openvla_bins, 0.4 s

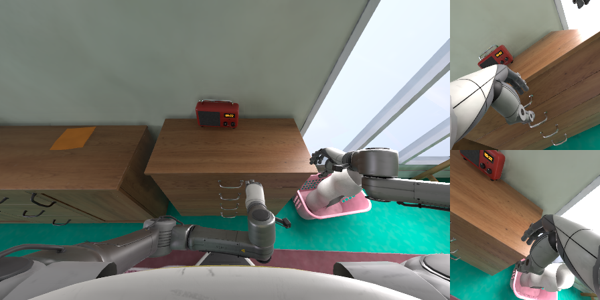R 395 79 643, -5 63 77, -2 -77 64, 50, tips 13 18 134, 25 84 136, 6 84 136, -11 84 131. L 129 203 657, 5 42 91, 1 91 -42, 50, tips 13 -18 134, 25 -84 135, 7 -84 136, -12 -84 131. Base. Head 0 50. Camera 1530, 0 -64 -77

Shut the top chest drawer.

done
